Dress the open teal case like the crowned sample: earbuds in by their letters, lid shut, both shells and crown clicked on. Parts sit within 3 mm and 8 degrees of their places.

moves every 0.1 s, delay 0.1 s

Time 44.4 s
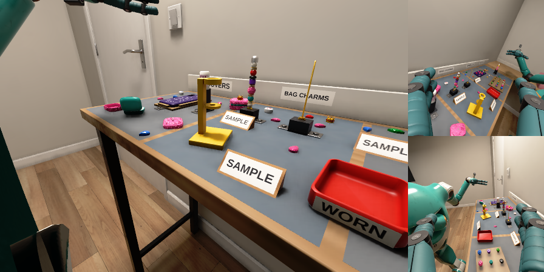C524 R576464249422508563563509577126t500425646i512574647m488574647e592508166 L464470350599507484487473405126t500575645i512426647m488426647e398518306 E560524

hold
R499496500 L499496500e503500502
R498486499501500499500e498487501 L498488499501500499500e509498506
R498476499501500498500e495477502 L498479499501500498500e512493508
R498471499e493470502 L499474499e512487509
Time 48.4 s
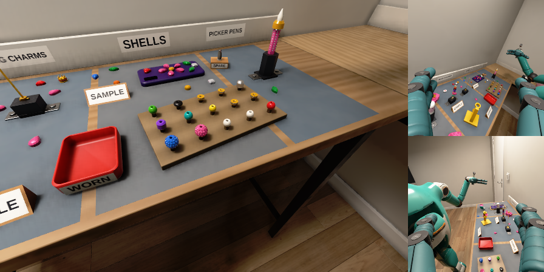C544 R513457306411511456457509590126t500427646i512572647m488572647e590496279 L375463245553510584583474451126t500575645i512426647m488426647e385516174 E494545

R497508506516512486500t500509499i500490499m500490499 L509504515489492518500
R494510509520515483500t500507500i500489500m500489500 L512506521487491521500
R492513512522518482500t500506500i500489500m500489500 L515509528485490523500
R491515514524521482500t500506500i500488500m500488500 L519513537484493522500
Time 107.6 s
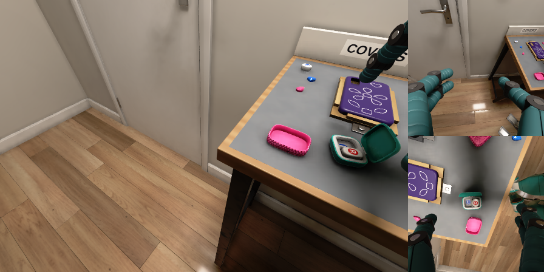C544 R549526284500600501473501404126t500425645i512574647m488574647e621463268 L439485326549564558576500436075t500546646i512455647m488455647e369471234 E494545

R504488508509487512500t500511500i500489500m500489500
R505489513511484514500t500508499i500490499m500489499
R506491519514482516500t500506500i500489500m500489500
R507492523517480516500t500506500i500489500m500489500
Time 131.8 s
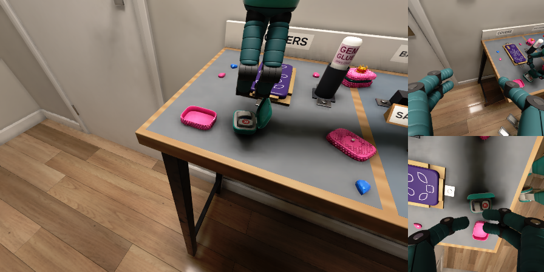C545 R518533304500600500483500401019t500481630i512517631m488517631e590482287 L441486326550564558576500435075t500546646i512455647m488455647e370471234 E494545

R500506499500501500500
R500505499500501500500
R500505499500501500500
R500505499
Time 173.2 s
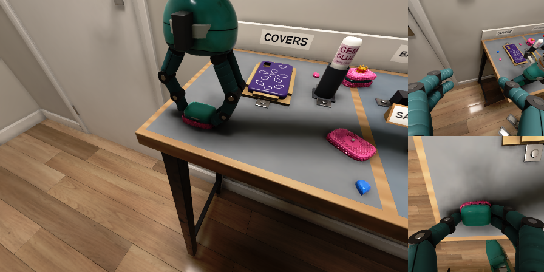C545 R500543305500600500591500460048t500467645i512532646m488532646e573481292 L441486326550564558576500435075t500546646i512455647m488455647e370471234 E494545

Rt500497500
hold
hold
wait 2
R500491500
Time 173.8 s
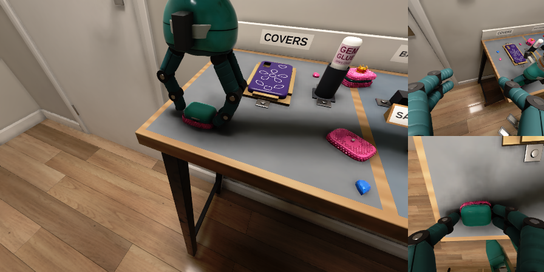C545 R500543305500600500591500460055t500464645i512535646m488535646e573481292 L441486326550564558576500435075t500546646i512455647m488455647e370471234 E494545

R500482500
R501474499
R504471498
R512474497
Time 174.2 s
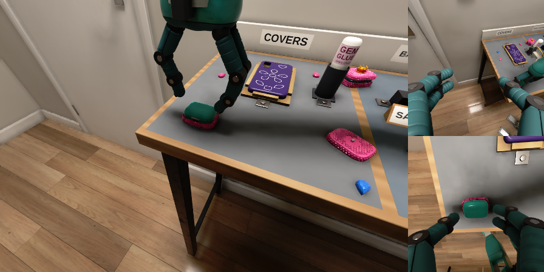C545 R501534305500600500591500460055t500464645i512535646m488535646e574477293 L441486326550564558576500435075t500546646i512455647m488455647e370471234 E494545

R521482495
R521497495
R516511496
R509515498
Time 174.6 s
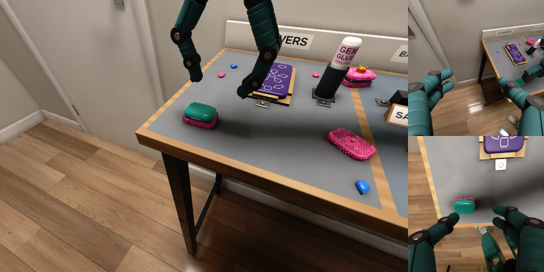C545 R508530303500600500591500460055t500464645i512535646m488535646e581473292 L441486326550564558576500435075t500546646i512455647m488455647e370471234 E494545

R504512500
R501507500
hold
hold
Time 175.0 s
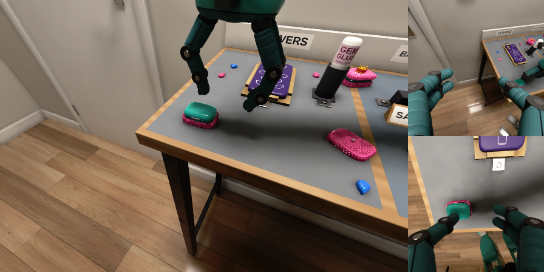C545 R510534303500600500591500460055t500464645i512535646m488535646e583476291 L441486326550564558576500435075t500546646i512455647m488455647e370471234 E494545

hold
Rt500498501i500502501m500503501
Rt500488503i500512503m500512503
Rt500478503i500524503m500525503
Rt500469500i500528500m500528500
Rt500473497i500527497m500526497
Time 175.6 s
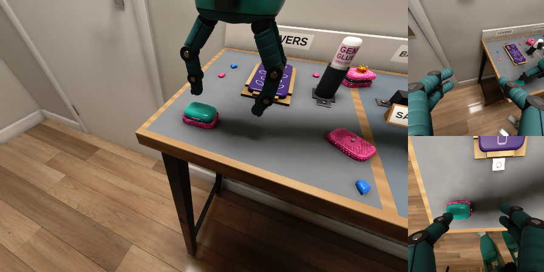C545 R510534303500600500591500460088t500447649i512553650m488553650e583476291 L441486326550564558576500435075t500546646i512455647m488455647e370471234 E494545

hold
Rt500492498
hold
Rt500499500
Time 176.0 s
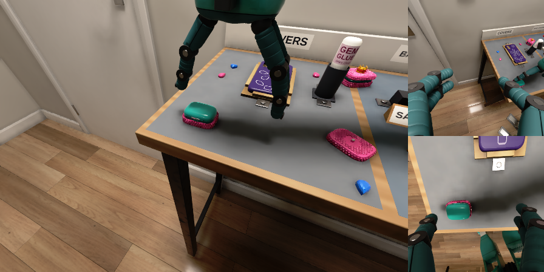C545 R510534303500600500591500460126t500425646i512574647m488573647e583476291 L441486326550564558576500435075t500546646i512455647m488455647e370471234 E494545

R501498500501498501500t500509500i500491500m500491500
R502494500504496502500t500513500i500488500m500488500
R505490500507495503500i500489500m500489500
R509489501510493504500t500508499i500489499m500489499
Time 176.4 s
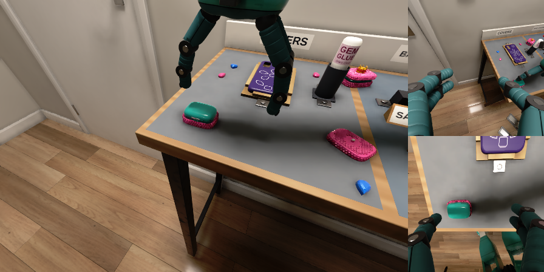C545 R511532303498600504593503463111t500435646i512564647m488563647e585475290 L441486326550564558576500435075t500546646i512455647m488455647e370471234 E494545

R514491503512491505500t500507500i500489500m500489500
R518493506514489505500t500506500i500488500m500488500
R520495509515487503500t500506500i500488499m500488498
R523496512516486500500t500507500i500488495m500488494
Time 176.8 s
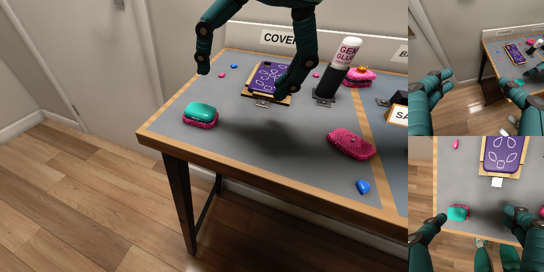C545 R517528305489597522596516479090t500443646i512550647m488550647e595473287 L441486326550564558576500435075t500546646i512455647m488455647e370471234 E494545

R527498512515485498500t500508500i500488490m500487489
R532499508512484495500t500509500i500489486m500491489
R536501501508485492500t500509496i500496493m500496493
R536503493503486491500t500509492i500497494m500498495
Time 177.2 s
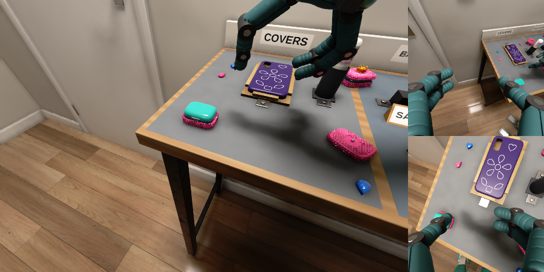C545 R529527309487592538599512505064t500453646i512534635m488534635e609470279 L441486326550564558576500435075t500546646i512455647m488455647e370471234 E494545

R534506486498488491500t500509489
R531507482495489491500t500507491m500499498
R529510480493489491500t500504494
R527513479490489492500t500503495
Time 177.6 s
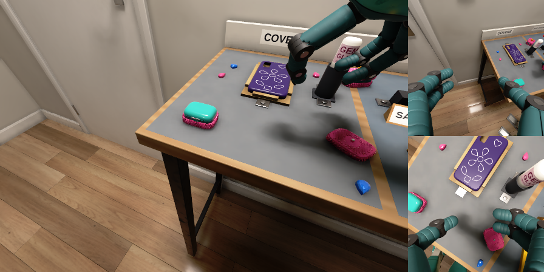C545 R543530303492594533597500523051t500464634i512532631m488533632e619465271 L440486326550564558576500435075t500546646i512455647m488455647e370471234 E494545

R523516480488489493500t500501500i500499500m500499499
R519518482486489494500t500502502i500497499m500497499
R513518487486490495500t500501499i500500501m500501500
R508516492488491497500i500501501m500501501
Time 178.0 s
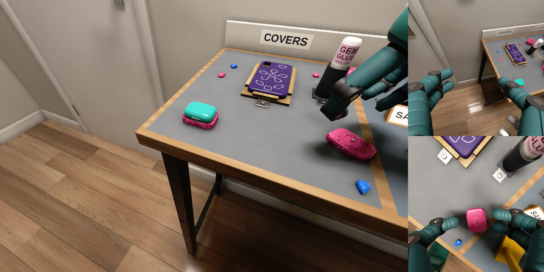C545 R553537294498599514592496539048t500466633i512531631m488531631e624464266 L441486326550564558576500435075t500546646i512455647m488455647e370471234 E494545

R504514496491493498500
R501511498493495499500i500501500
R500507500495497499500
hold
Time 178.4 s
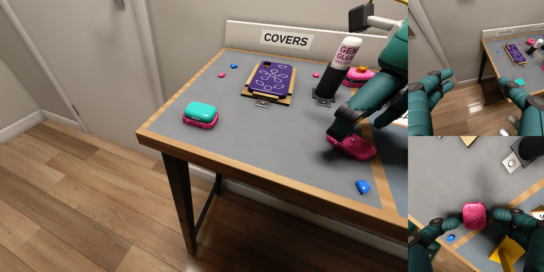C545 R554542292500600501588500548048t500467630i512532632m488533632e623466267 L441486326550564558576500435075t500546646i512455647m488455647e370471234 E494545

hold
hold
R500500499
R500500497e500496500
R501501495
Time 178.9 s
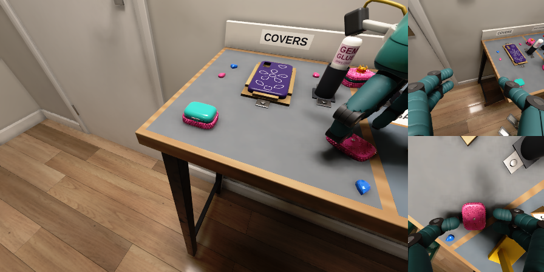C545 R554543292500600500587500549049t500467630i512533632m488533632e622466268 L441486326550564558576500435075t500546646i512455647m488455647e370471234 E494545

R501502495
R500504496
R500505498
R500506499
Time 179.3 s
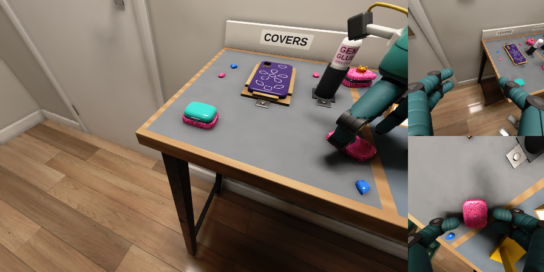C545 R555544290500600500587500548049t500467630i512533632m488533632e623466267 L441486326550564558576500435075t500546646i512455647m488455647e370471234 E494545

R500506500
R500505500
R500505500
R500505500
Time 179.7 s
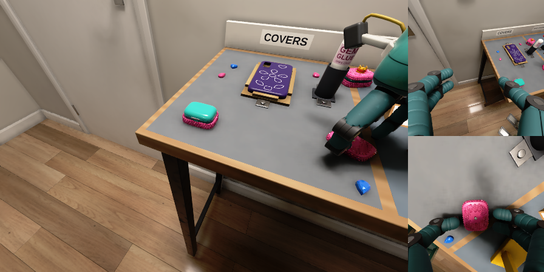C545 R555546290500600500587500548049t500467630i512533632m488533632e623467267 L441486326550564558576500435075t500546646i512455647m488455647e370471234 E494545

R500506500
R501505500
R501504500
R500503500
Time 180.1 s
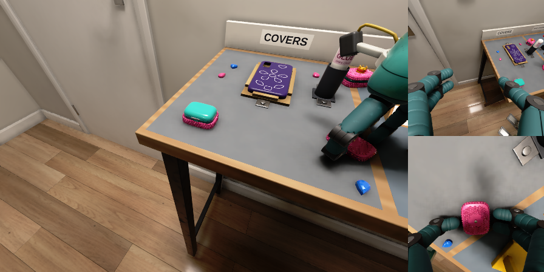C545 R555548290500600500587500549049t500467630i512533632m488533632e622469268 L441486326550564558576500435075t500546646i512455647m488455647e370471234 E494545

hold
R500502500
Rt500499500
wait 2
R500501500
Rt500504500i500495500m500495500
hold
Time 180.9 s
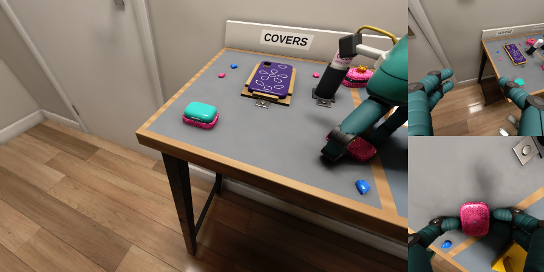C545 R555549290500600500587500548048t500467630i512532631m488532631e622469268 L441486326550564558576500435075t500546646i512455647m488455647e370471234 E494545

hold
Rt500506500i500494500m500495500
Rm500495500
R500500500t500500499i500499500m500498500
Rt500501499i500498499m500499499
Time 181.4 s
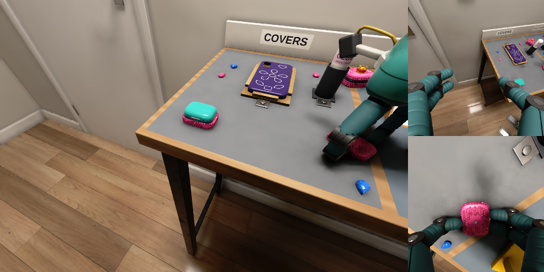C545 R555549290500600500587500548037t500472630i512527631m488527631e622469268 L441486326550564558576500435075t500546646i512455647m488455647e370471234 E494545

Rt500504497i500497498m500497498
Rt500505498i500496498
Rt500505498m500496499
hold
hold
